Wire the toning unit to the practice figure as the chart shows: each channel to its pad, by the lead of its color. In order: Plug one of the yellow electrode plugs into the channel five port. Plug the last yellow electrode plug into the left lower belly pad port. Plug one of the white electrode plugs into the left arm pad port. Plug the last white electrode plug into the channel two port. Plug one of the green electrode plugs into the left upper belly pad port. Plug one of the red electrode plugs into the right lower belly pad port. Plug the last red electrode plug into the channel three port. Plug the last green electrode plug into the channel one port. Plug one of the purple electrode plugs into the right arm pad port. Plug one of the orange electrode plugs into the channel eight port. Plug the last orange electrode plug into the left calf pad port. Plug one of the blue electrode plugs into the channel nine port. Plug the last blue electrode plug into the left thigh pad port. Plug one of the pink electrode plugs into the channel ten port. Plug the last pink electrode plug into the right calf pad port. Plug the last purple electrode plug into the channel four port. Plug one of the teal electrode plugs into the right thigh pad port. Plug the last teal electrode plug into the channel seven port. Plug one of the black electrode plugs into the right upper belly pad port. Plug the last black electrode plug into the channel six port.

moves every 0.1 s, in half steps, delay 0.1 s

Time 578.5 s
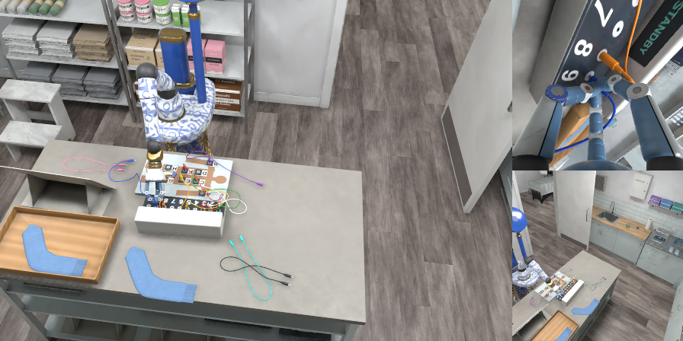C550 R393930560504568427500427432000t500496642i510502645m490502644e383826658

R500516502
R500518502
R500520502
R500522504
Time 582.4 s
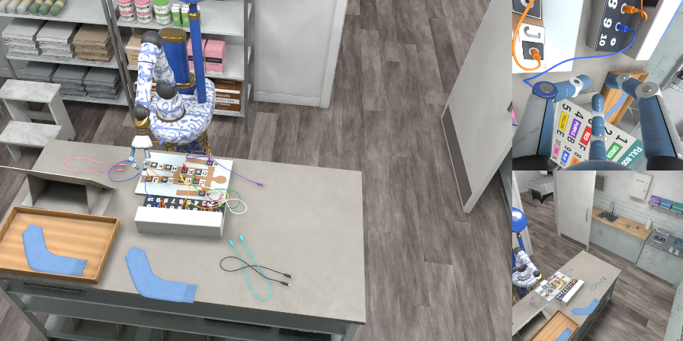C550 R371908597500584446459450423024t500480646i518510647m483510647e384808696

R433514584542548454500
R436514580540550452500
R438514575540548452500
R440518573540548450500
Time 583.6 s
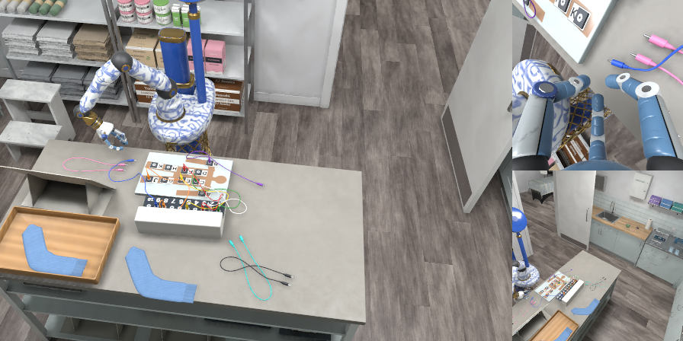C550 R337929646568572490428569509024t500480646i518510647m483510647e347828673

R495514510
hold
hold
R518510470498476502500
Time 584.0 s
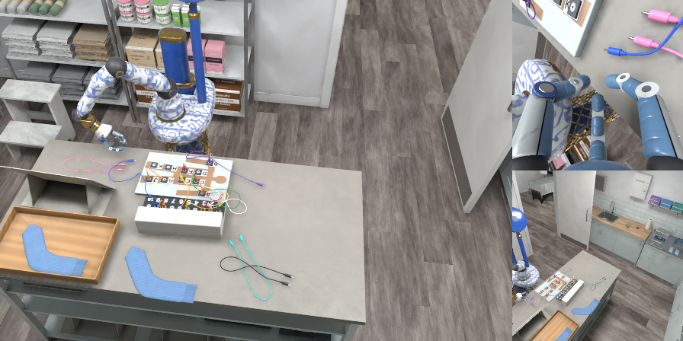C550 R336932649570571490430571512024t500480646i518510647m483510647e345829673

R535522443498454502500
R539534439498450500500
R530540453498456498500
R518538472498474500500
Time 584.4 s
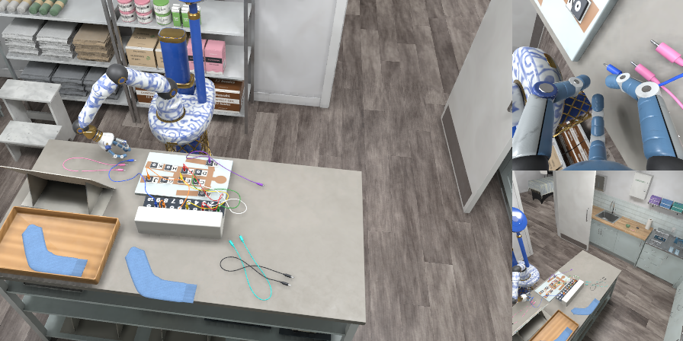C550 R342938639570571512430571489024t500480646i518510647m483510647e346837661

R509534489
R504528498
R500522500
hold
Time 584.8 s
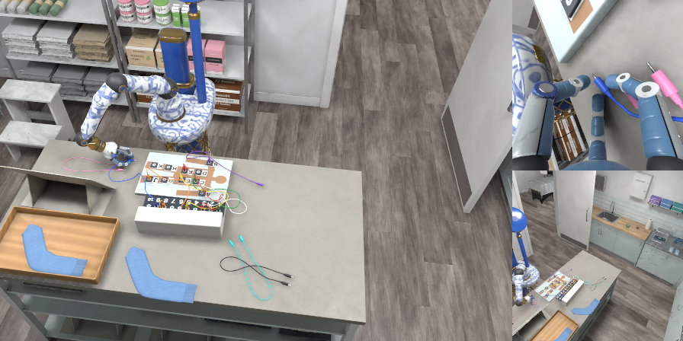C550 R344945636569571517431571483023t500480646i518508647m483510647e345841658

Ri499502500
R500502500500500500500i499503500
Ri499504500m499503501
hold
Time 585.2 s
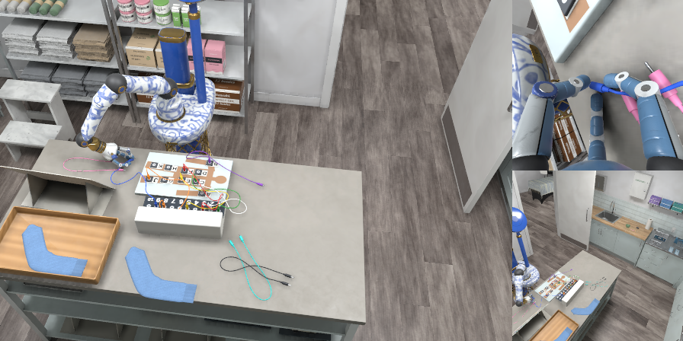C550 R344945636569571517431571483022t500480646i517508646m484508646e345842658

Ri500505501m498504501
hold
Ri500505501m498505501
Ri500506502m498505502
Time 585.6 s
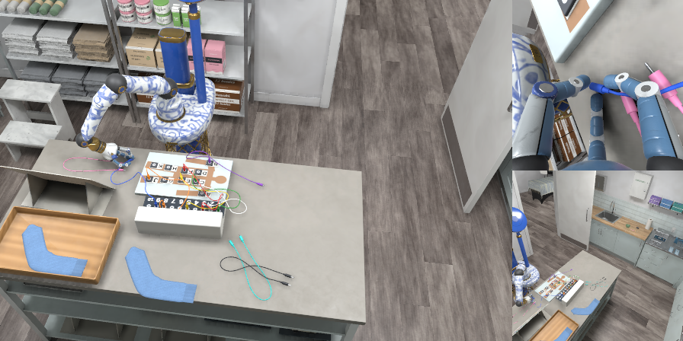C550 R344945636569571517431571483022t500480646i517508646m483508646e345842658

Rt500499500i502506502m497506502
R500494500i502507502
R496480502t500501500m498506502
R479456512t500501500
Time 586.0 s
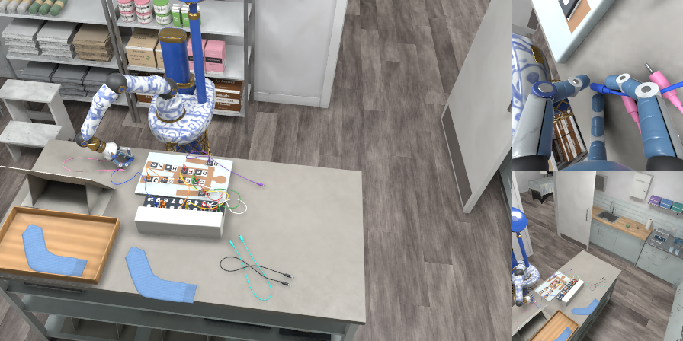C550 R344943636568571516431570483027t500480647i518514647m481513647e346840659

R462438523i500499500m501498500
R452444530i499496499m501497499
R452462530i499496499m501497499
R471482518m501498499
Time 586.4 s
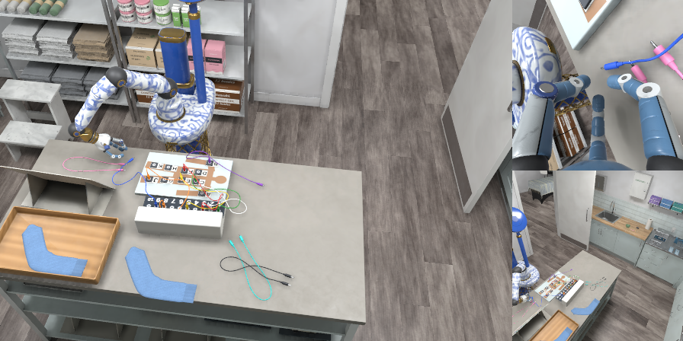C550 R334932642568571516431570483025t500480646i518511647m482511647e345836664

R491494507
Ri500499500
hold
hold
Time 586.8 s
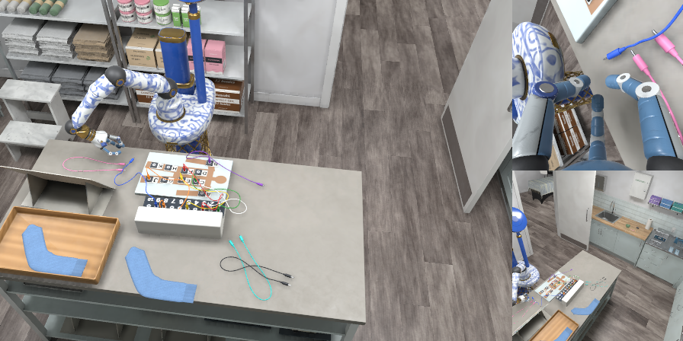C550 R333931643569571516431570483024t500480646i517510647m482510647e344836665

hold
hold
hold
hold
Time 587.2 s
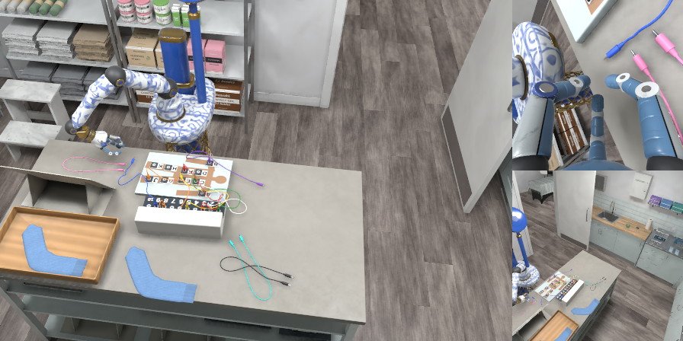C550 R333931643569571516431571483024t500480646i517510647m482510647e344836665

hold
hold
hold
hold
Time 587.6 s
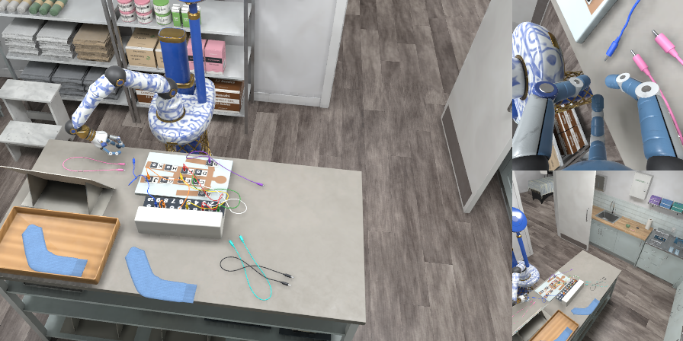C550 R333931643569571516431571483024t500480646i517510647m482510647e344836665

hold
hold
hold
hold
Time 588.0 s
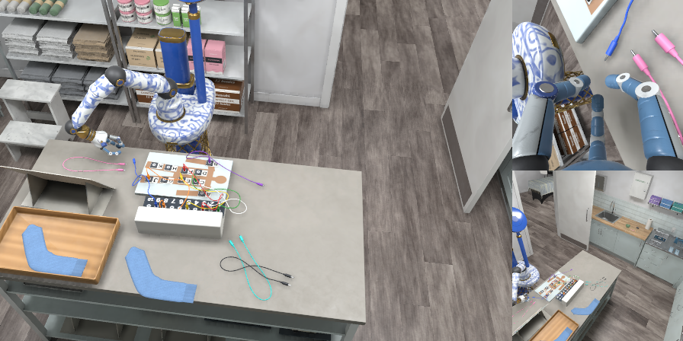C550 R333931643569571516431571483024t500480646i517510647m482510647e344836665

R511498483496468504500
R519498468493438509500
R523500464493428509500
R521500468495426506500
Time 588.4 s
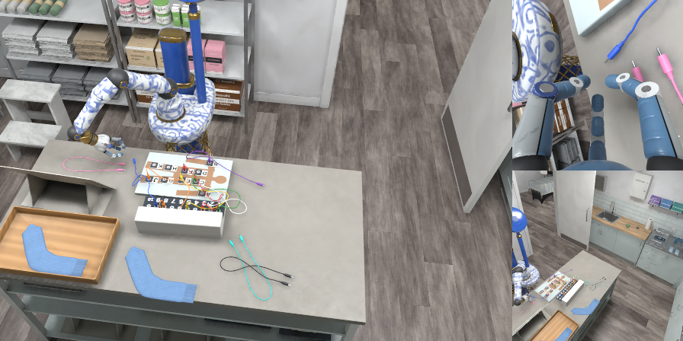C550 R336931638555575537439566456024t500480646i517510647m482510647e350837659

R520500470497428506500
R520500472498428504500
R520500474500426504500
R520500474504426502500
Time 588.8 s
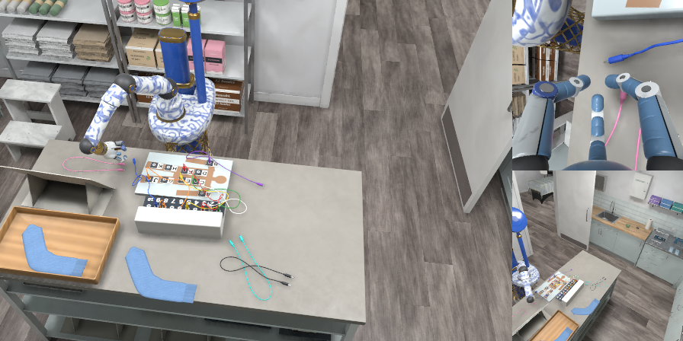C550 R339931632525577559471564429024t500480646i517510647m483510647e359838652

R522500472506428501500
R524502470508428501500
R525502468510432501500
R523502468510442501500
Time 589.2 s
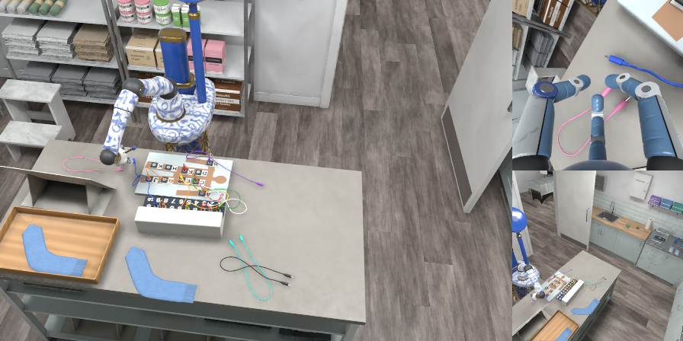C550 R343931626489573568511569428024t500480646i517510647m482510647e370840647

R514500481506466499500
R505500494502488500500
hold
hold
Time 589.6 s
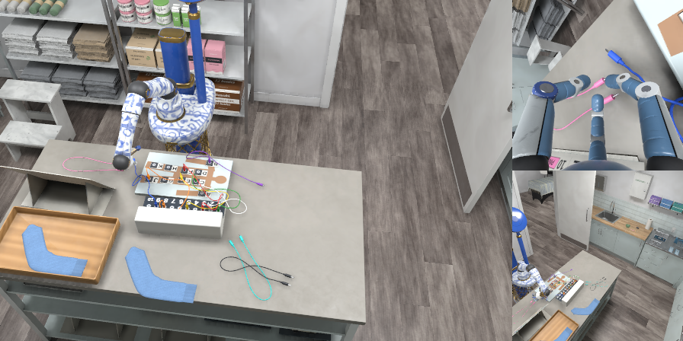C550 R344931623478571567522571433024t500480646i517510647m482510647e373841645

R512514527
R520530552
R520536548
R515538533500502500500
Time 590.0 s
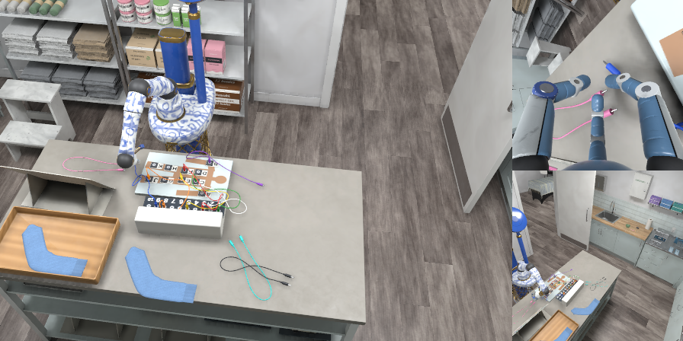C550 R348937631478571567522571433024t500480646i517510647m482510647e375838647

R507536517
R503532508
R500526502
R500520500
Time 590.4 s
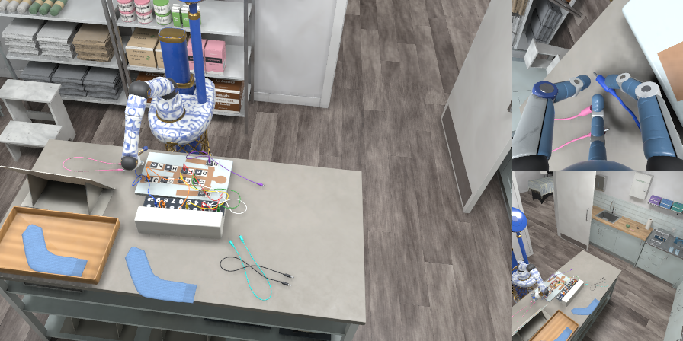C550 R349944633479570568521571433024t500480646i517510647m482510647e374841645

hold
R500506502
Ri500504501m500504501
Ri501505501
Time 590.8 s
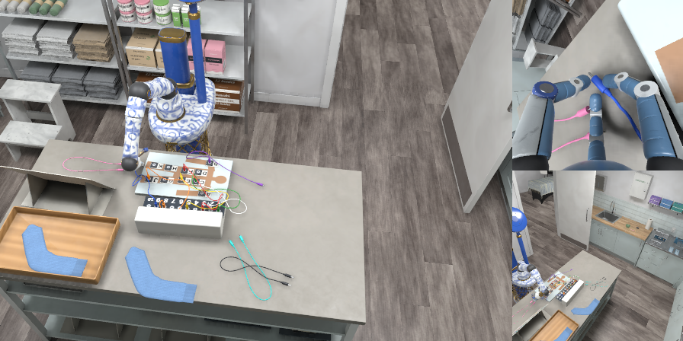C550 R349945633479571567521571433021t500480646i517507646m483507645e374841644

Rt500503500i498503501m502503501
R498506502t500505500i496501501m504501501
R498508502t500505500
R500510502t500505500i496501501m504501501
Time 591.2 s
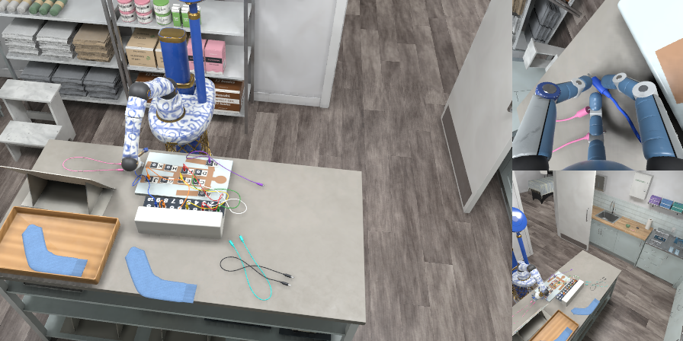C550 R349946633479571567521571433013t500485647i514504646m486504645e374842644

Rt500505500i496501501m504502501
R498508502t500501500i500504501m500505501
R498508502t500509495i489498495m511499495
R498510502t500518489i478493486m522493487
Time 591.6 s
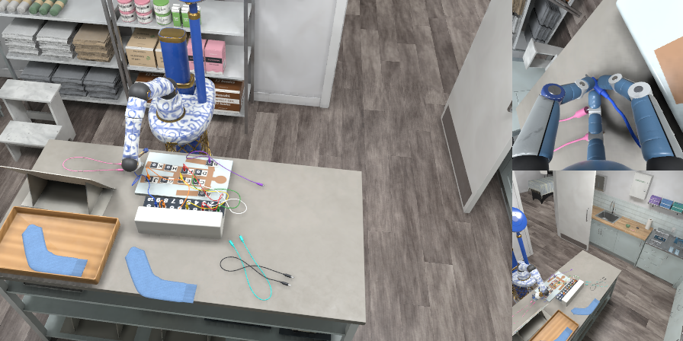C550 R349946633479571567521571433008t500487646i512502645m488502645e374842644

Rt500524484i471489478m528489479
Rt500523485i473490479m527490480
Rt500521486i474491481m525491481
Rt500520487m526491481
R500506500
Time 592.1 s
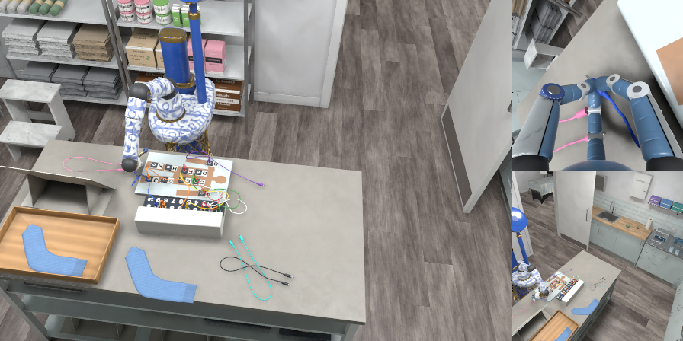C550 R349946633478570568521571433003t500491644i510499643m490500643e374843643

R500496500
R500484500
R500476500
R500474500t500516489
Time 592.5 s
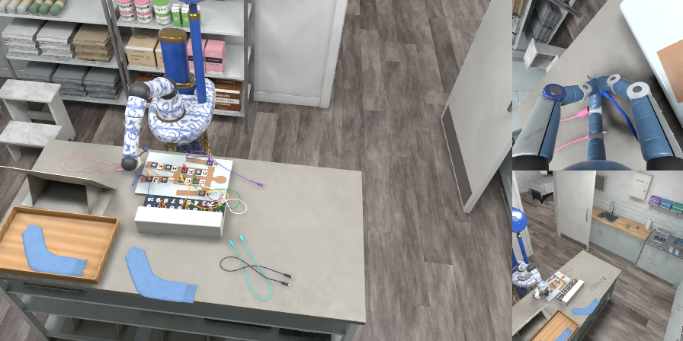C550 R349943633479571567521571433001t500494643i510500644m491502644e375840645

R500484500
hold
hold
R507456493493498489500
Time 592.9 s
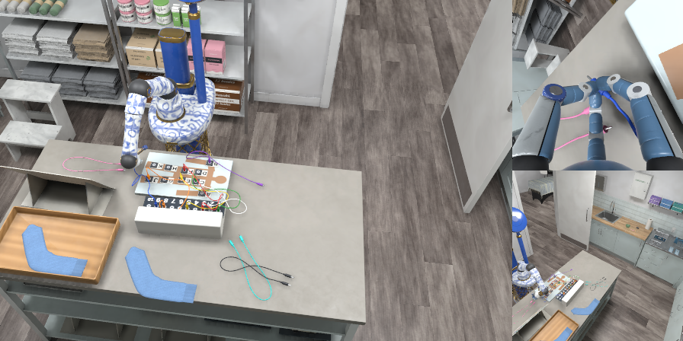C550 R349941633479571567521571433001t500494643i510500644m490502644e375839646

R517412489484496477500
R519392488473494464500
R521388486466492453500
R523392484462490449500
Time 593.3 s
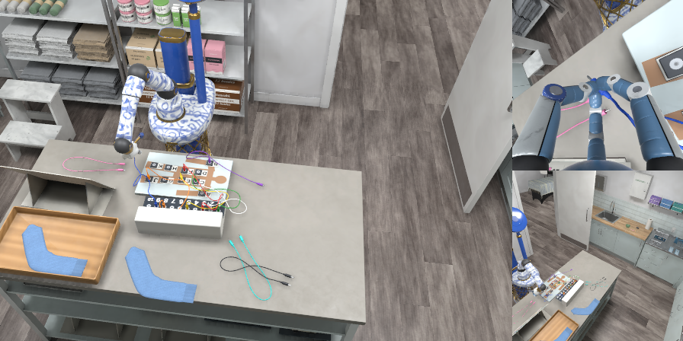C550 R353920630496586551541548422001t500494643i510500644m490502644e372823664

R531406481458490451500
R544428472454490454500
R557450463452488456500t500516490
R569478456450486458500
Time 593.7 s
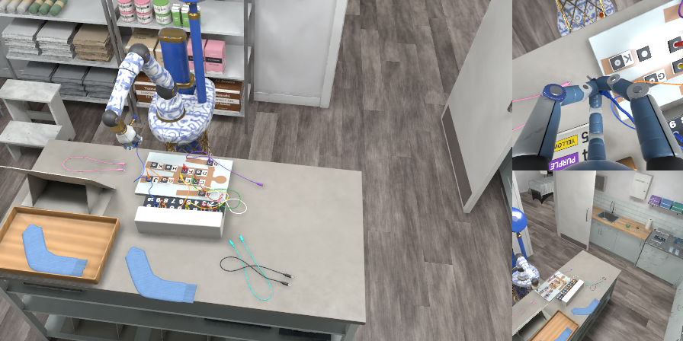C550 R364904624524595521558503418001t500494642i510500644m491502644e373814681

R574500452446488460500
R576516451445490464500
R576528451441490467500
R574552454439490471500
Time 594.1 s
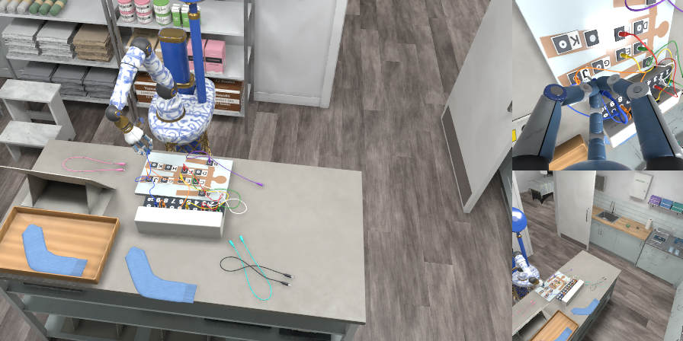C550 R382907612549586487560456434001t500494643i510500644m491502644e373812686

R563574459444494477500
R540586475458498483500e454526458
R517588491473500490500i473491480m525488480e450534454
R506572498e457534462
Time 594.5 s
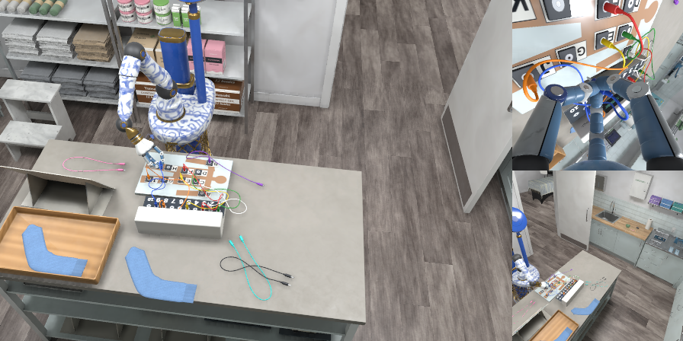C550 R392924605561571464555430455001t500495642i510499644m491503644e364817678

R500552500
R500528502
hold
hold
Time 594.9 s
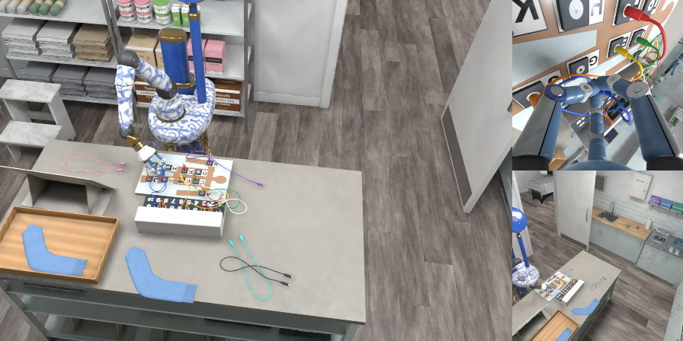C550 R392931605561570463555429456001t500495643i510499644m491503644e360821675

hold
hold
R500502500500502496500
R500506498499506492500
R498508498501506492500
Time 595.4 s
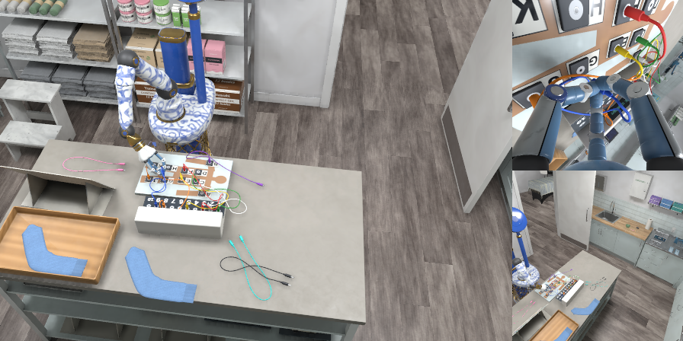C550 R392931605562569462553428455001t500495643i510499644m491503644e358822674

R498506500501504492500
R498506500499506490500
R498508498499506490500
R500506498501504492500
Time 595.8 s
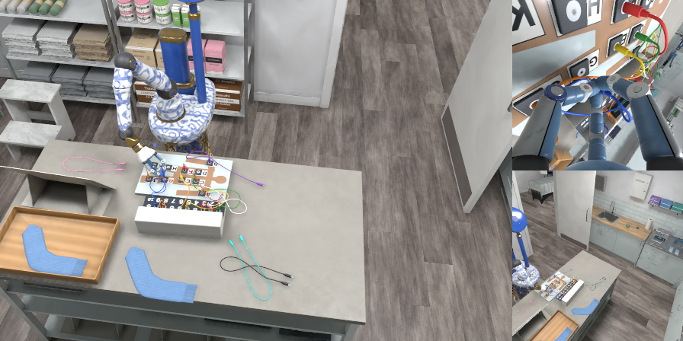C550 R392933604564565459545425452001t500495643i510499644m491503644e354824673

R500506500501504492500
R498506500
R500506500
R502506500
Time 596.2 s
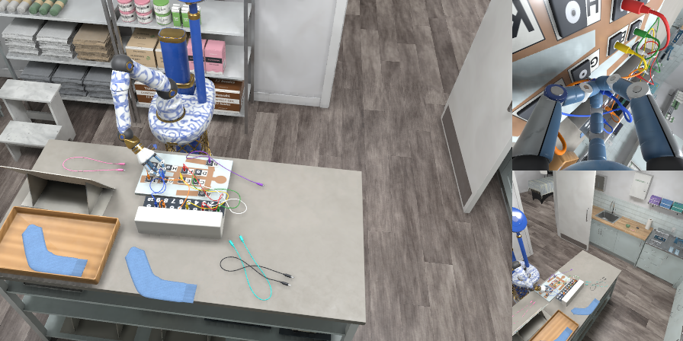C550 R392934604566562458541423451001t500495643i510499644m491503644e352826672

hold
R498502500
hold
R500502500
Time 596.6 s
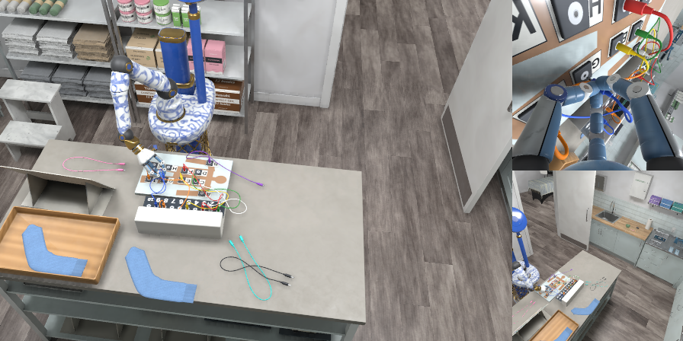C550 R392935604566562458541423451001t500495643i510499644m491503644e352826671

hold
hold
R500502500
hold
R500500500
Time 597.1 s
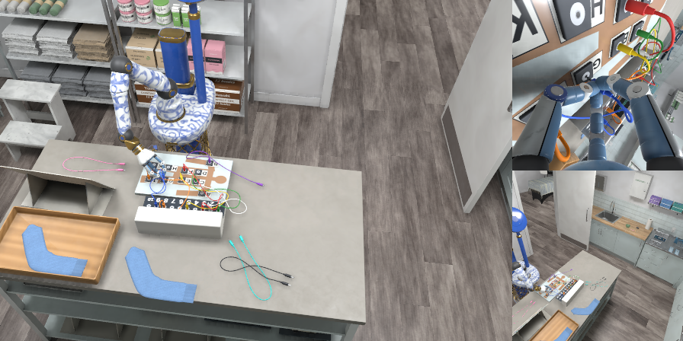C550 R392935604567562458541423451001t500495642i510499644m491503644e352827671

hold
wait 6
R498500502502500500500
R498502502
hold
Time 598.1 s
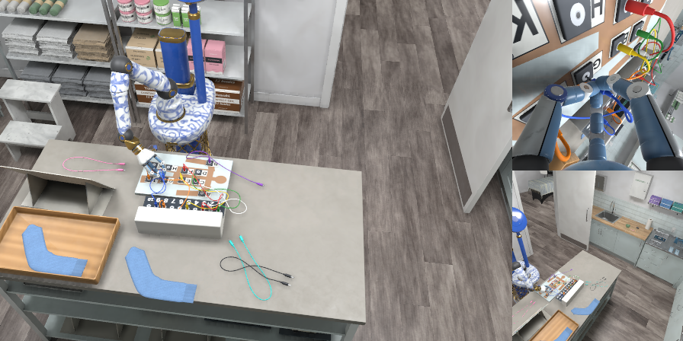C550 R392935604567562459541423451001t500495642i510499644m491503644e352827671

R500500500
hold
hold
hold
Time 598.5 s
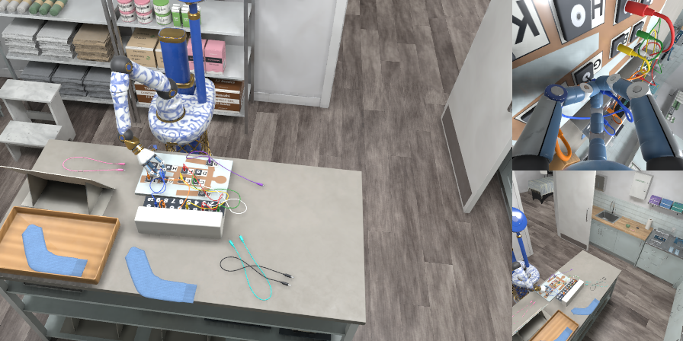C550 R392936605567562459541423451000t500495642i510499644m491503644e352826671

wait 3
R500498500
R500496500
R502494500
R504496498498500498500
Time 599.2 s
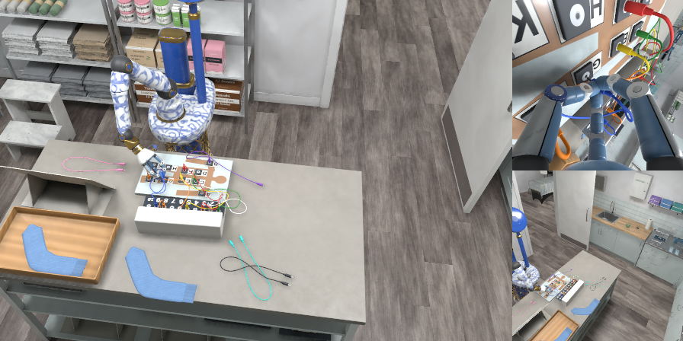C550 R392935605566562459541423450000t500495642i510499644m491503644e352826671

R504500496
R500502498500500500500
R500502500
R500502500
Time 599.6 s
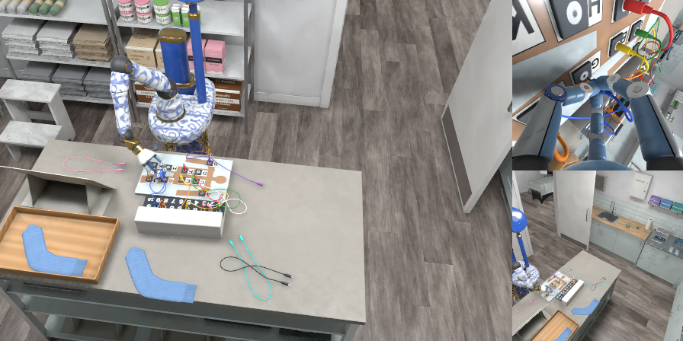C550 R392935604567562458541423451000t500495642i510499644m491503644e352827671

R500502500
R500502500
R500502500
R500502500
hold
